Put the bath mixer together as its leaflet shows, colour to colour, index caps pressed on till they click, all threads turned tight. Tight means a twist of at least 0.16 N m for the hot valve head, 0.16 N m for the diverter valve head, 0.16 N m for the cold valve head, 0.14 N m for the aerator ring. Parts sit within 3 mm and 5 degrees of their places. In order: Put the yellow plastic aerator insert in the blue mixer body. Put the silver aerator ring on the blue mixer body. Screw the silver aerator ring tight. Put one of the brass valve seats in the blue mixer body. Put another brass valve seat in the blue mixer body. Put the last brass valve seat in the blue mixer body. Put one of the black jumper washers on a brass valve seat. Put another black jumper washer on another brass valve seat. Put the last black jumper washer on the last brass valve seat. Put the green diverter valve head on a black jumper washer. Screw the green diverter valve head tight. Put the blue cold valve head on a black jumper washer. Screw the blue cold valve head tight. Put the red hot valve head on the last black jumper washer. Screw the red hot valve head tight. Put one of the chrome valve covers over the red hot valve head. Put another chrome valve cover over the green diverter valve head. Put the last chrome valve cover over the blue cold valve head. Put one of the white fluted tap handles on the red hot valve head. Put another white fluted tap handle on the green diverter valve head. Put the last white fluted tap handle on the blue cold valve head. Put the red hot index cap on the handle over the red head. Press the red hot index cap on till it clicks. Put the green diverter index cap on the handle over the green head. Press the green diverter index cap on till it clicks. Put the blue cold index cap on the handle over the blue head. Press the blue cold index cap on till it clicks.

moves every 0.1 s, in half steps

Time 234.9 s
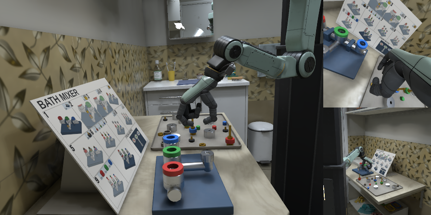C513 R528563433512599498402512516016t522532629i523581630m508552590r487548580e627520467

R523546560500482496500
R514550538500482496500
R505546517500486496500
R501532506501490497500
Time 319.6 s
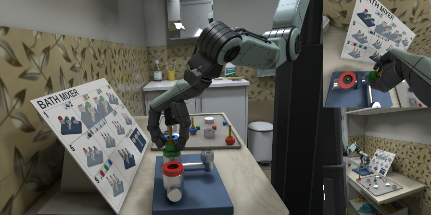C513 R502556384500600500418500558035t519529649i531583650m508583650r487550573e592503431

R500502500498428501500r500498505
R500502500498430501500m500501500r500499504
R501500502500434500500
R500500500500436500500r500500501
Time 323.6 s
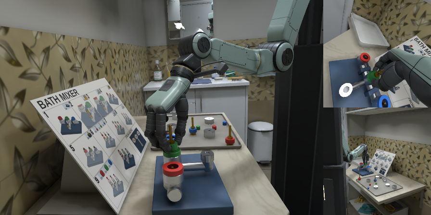C513 R502556385501600499418500442024t518534648i530578650m507577649r487551567e597511449

R499498498501560502500t503512497
R499498498501560502500t503513497m500496499
R498498496502560499500
R498498496502562499500t503514496
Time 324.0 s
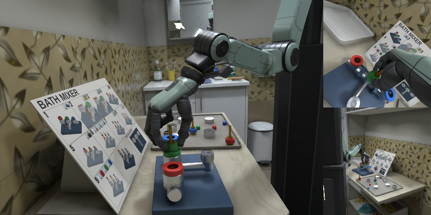C513 R502556384500600499401500485024t518534648i530578650m507577649r487552567e600511445

R498498496502564499500
R498498496502566499500
R497498497502570499500t504513497
R497498497502572499500
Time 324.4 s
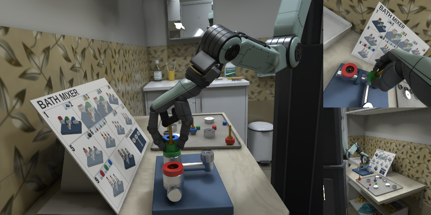C513 R502556384500600499404500529024t518534648i530578650m507577649r487552567e596507436

R497498497504572498500
R497498497504570498500
R497498497502566499500
R497498499502556499500
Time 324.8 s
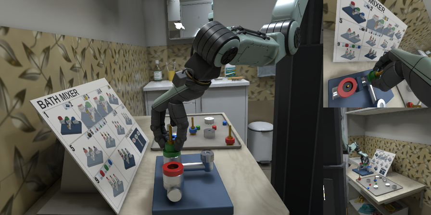C513 R502556384499600499437500578024t518534648i530578650m507577649r487552567e586496424

R497498499501544497500
R497498499501538497500
R497498499501536497500
R497498499501536497500
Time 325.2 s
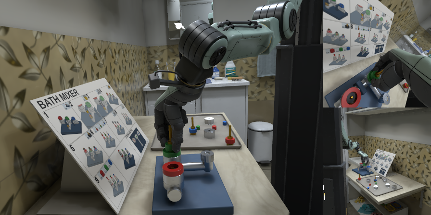C513 R502556384499600500465500594024t518535648i530578650m507577649r487552567e578484416

R497498499501530497500t502507499i500497499m500498499
R498496501500516500500t500499500i500499500m500499500
R498498501500498500500i500501500m500501500
R498498501501480497500t501499500
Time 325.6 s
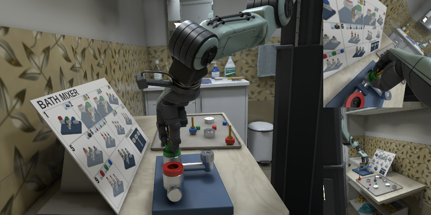C513 R502556384499600500476500597027t517533648i530579650m507578649r487552567e574478413

R500498500501468497500t501500500i500501500m500501500
R501500502500464500500t500499500i500502500
R501502502500464500500t500496500i500504500m500503500
R501500502500464500500i500503500
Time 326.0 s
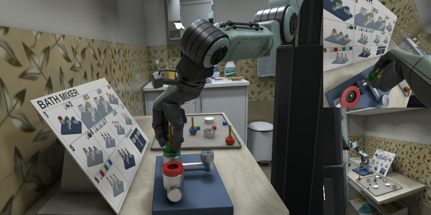C513 R502556384500600500455500589029t518532649i530580650m507580650r487552567e581489419

R502500499500454500500r500499502
R502502499500442500500t501499500m500502500r500498506
R501502502500434500500i500501500r500497508
R501500502500430500500t501500500m501501500r500498508
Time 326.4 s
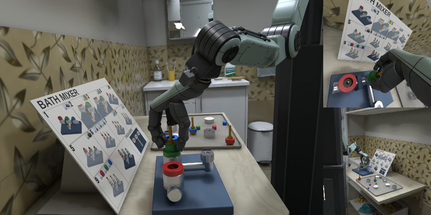C513 R502556384501600500420500560035t519529649i530583650m507583650r487549573e591501429

R501500502498428501500r500499506
R501500502498428501500
R501502502498432501500
R500502500498436501500r500500501
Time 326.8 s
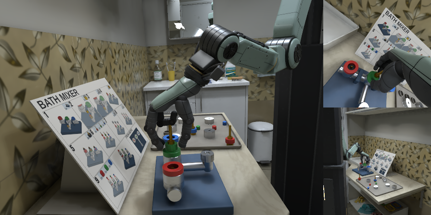C513 R502556384500600500400500509035t519529648i530584650m508583650r487548579e598509441

R500500500500436500500
R500500500500438500500
R498502501497440499500
R498502501497440499500
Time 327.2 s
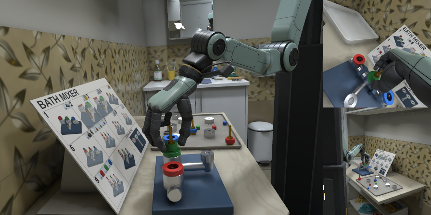C513 R502556384500600501407500462035t519529648i530584650m508583650r487548580e599512447

R500500500497440499500
R500500500499440498500
R498500501500440500500
R498502501499440498500
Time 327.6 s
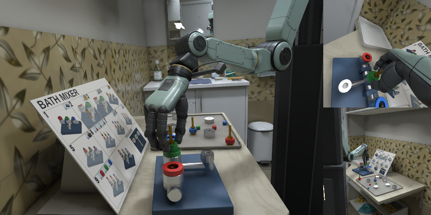C513 R502556384499600501434500425035t519529649i530584650m508583650r487548580e594510450

R500502500499438498500
R500500500499434498500
R500500500499432498500
R498500501499430498500
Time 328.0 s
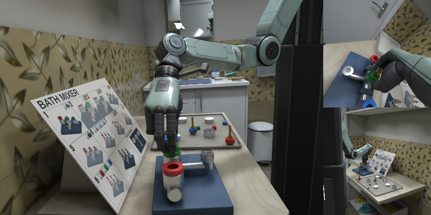C513 R502556384499600500479500402035t519529649i530584650m508583650r487548580e583504449

R497500499501428497500t501501500i500499500m500499500
R500498500501436497500t501504500i500496500m500496500
R500498500499446498500t500505500i500495500m500496500
R500498500499452498500t500504500i500495500m500495500
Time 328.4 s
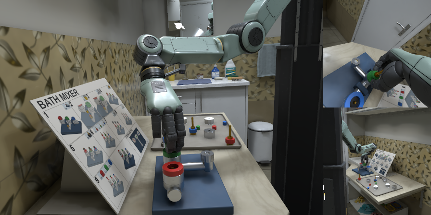C513 R502556384500600500527500404029t520532649i531580650m508580650r487548580e568492444

R500498500502454499500t499500500i500499500m499500500
R502500499502466499500t500505499i500497499m500498499r500500499
R500498500500484500500t501511497i499495498m500496498r500500496
Rt501512497
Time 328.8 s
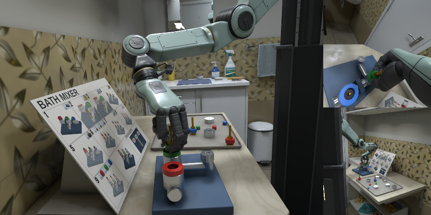C513 R502556384500600500550500414025t520534648i531578649m508578649r487548578e560482440

R500498500i499495499r500500496
Ri500494499m500495499r500500497
R500498500500512500500t501517496i499491498m500492498r500500497
R500498500500530500500t501520494i499489497m499491497r500501497
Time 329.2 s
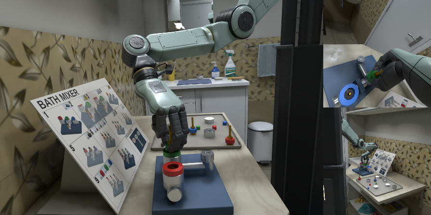C513 R502556384500600500547500412023t520535648i531578650m508577649r487548573e561484441

R502498499500542500500m499491497r500501497
R502498499500546500500t501514496i499492498m500494498r500501497
R500498500500550500500t502512497i499494498r500501497
R499500498500560500500m500495498
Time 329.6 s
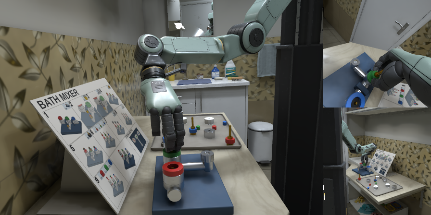C513 R502556385501600500514500401023t519535648i531577650m508577649r487550569e572496446

R502500499501568502500t502511498i499494499r500501498
R502498499501570502500t502512497r500502499
R502500499498568501500t502513497
R499500498498566501500t502512497
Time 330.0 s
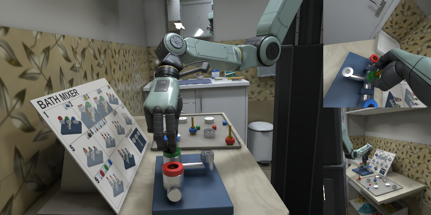C513 R502556385501600500462500407023t519535649i531577650m508577649r487552568e586507450

R501500497501564502500t502510498i499496499m500496499
R501500497503562501500t502509498m500497499
R499500498501560502500t502508498i499497499
R499500498501560502500t502507498m500498499
